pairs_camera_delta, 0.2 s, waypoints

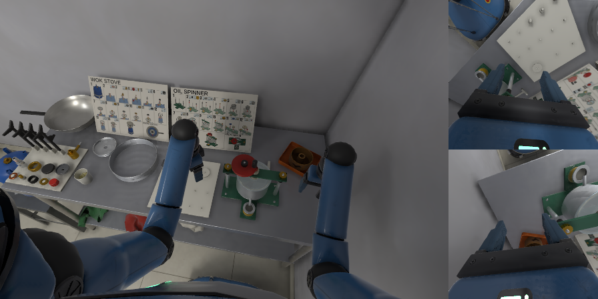R 318 147 787, 0 59 81, -96 -22 16, 75. L -115 77 833, 0 58 81, -51 -70 50, 75. Base. Camera 951, 0 -58 -81

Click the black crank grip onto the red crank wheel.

R: position x=+0 y=+0 z=+0 | L: position x=-17 y=+5 z=+0 rotation rx=-0.2 ry=-2.0 rz=-2.3 | base forward=+0 left=+0 turn_left=+0.0
